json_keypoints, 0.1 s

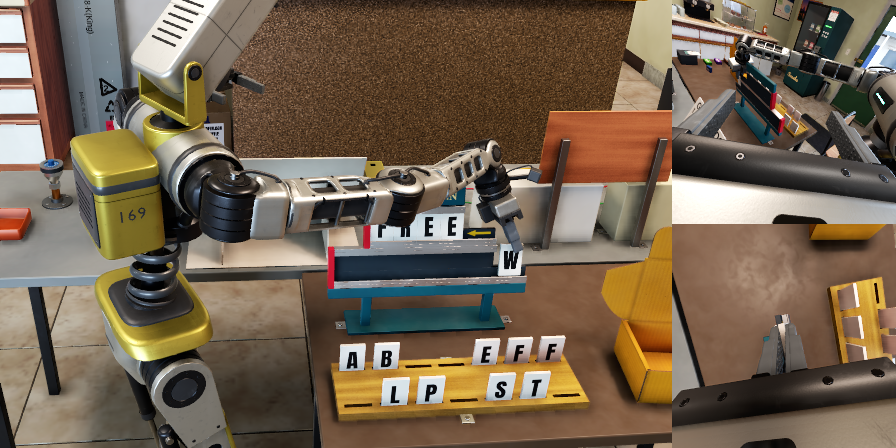R 679 -221 986, 30 -34 -89, -39 -89 21, 6. L 269 242 1222, 38 -92 -7, -92 -39 8, 110. Base. Camera -347 -1195 1804, 45 74 -50, 87 -50 4
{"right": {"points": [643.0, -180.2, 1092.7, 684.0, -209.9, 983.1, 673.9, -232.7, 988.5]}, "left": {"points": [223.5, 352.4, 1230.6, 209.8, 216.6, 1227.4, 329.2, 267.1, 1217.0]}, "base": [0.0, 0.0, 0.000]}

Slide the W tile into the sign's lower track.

{"right": {"points": [641.8, -181.3, 1083.7, 681.8, -213.3, 974.7, 674.0, -231.2, 978.9]}, "left": {"points": [223.4, 352.0, 1230.7, 209.7, 216.3, 1227.5, 329.1, 266.7, 1217.2]}}
